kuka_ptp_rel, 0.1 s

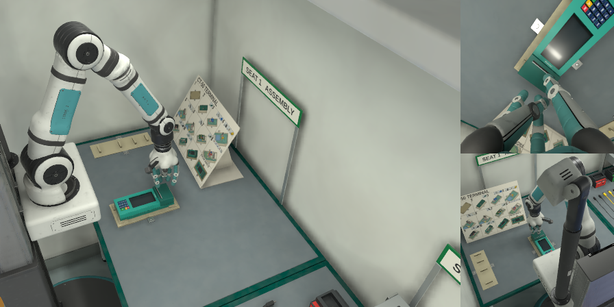R joints -11 18 133 -7 31 -58, 430 56 100, -1 -7 -100, 26 96 -7, 33, tips 0 21 134, 26 -4 156, 14 21 155, -13 23 155, -29 -3 156. Torso joints 697. Base. Camera 46 -1010 1182, 40 66 -64, 88 -47 7

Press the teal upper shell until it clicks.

GRIP(16.7)
SET_thumb({thumb_x 0.0, thumb_y -10.7, thumb_z 6.4})
SET_index({index_x -2.6, index_y -0.9, index_z -19.6})
SET_middle({middle_x 0.5, middle_y 1.8, middle_z -18.8})
SET_ring({ring_x -1.6, ring_y 0.9, ring_z -18.9})
SET_little({little_x 0.2, little_y -2.2, little_z -18.8})
